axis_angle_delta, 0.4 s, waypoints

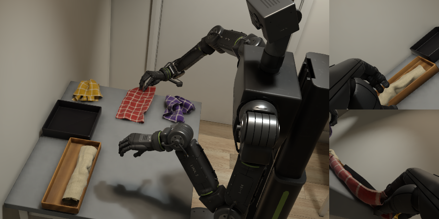R 479 -379 13, 54 61 -59, 39 44 81, 0, tips 12 32 106, 19 43 106, 1 44 107, -10 38 103, -23 40 92. L 438 148 142, 37 -6 -93, -93 0 -37, 30, tips 12 -18 104, 18 -61 105, 3 -61 105, -11 -61 102, -23 -63 92. Base. Camera 286 1093 1111, 5 -78 -63, -98 -15 11

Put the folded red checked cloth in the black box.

right position: 0.1 0.1 1.0; thumb: 0.3 3.1 -1.2; index: -0.3 -1.6 -0.7; middle: 0.3 -1.1 -0.5; ring: 0.0 0.0 0.0; little: 0.0 0.0 0.0
left position: 0.0 0.0 0.0; rotation: -0.80 0.40 -0.44 0.6; gripper: 2.9; thumb: 0.0 0.0 0.0; index: 0.0 0.0 0.0; middle: 0.0 0.1 0.0; ring: 0.0 0.1 0.0; little: 0.0 0.0 0.0
base: -0.1 0.0 0.0
